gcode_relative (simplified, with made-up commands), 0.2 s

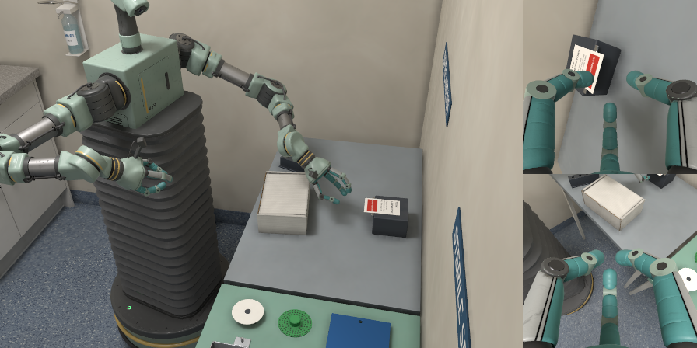R 341 -308 328, 35 74 -58, 66 -63 -41, 16, tips 0 -16 147, 14 8 147, -14 8 146. L 724 107 112, 82 -6 -57, -35 -84 -41, 44, tips 0 30 146, 26 -15 146, -26 -15 147. Base. Camera 1184 -1227 1191, -41 71 -58, 88 47 -4

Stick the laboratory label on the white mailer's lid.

T1 G91 G1 X-2.0 Y4.0 Z1.7 A-0.2 B-0.1 C0.0 S16.8
T2 G91 G1 X-1.6 Y3.2 Z0.9 A-0.2 B-0.1 C0.0 S44.3
M100 (base) 6.8 -13.0 1.3
